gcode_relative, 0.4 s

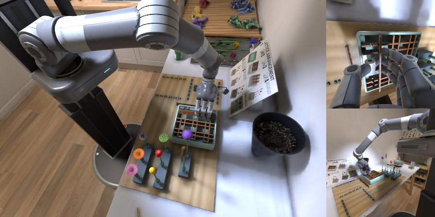R 495 338 97, 14 -32 -94, 33 -88 35, 0, tips 0 -14 176, 30 9 178, 0 10 178, -30 11 178. Base. Camera 682 -148 835, -42 42 -80, 79 60 -10

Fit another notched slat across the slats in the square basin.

G91 G1 X0.7 Y0.4 Z-4.8 A0.0 B0.0 C0.0 S0.0
